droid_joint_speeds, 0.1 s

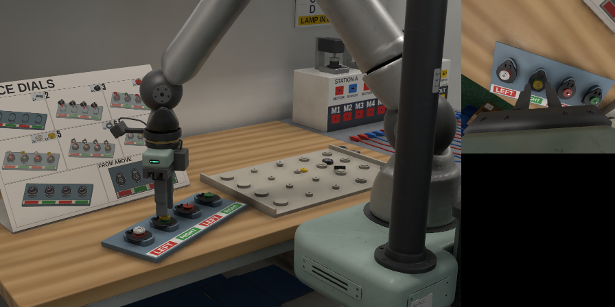R joints -20 31 26 117 -23 36 18, 378 299 56, 1 0 -100, 69 -72 0, 29. Torso joints 509. Base. Camera -608 863 507, 77 -56 -29, -59 -81 0

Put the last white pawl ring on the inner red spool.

[0.43, -0.25, 0.10, 0.12, 0.15, 0.10, -0.43, 0.73, 0.000, 0.000, 0.000, 0.00]
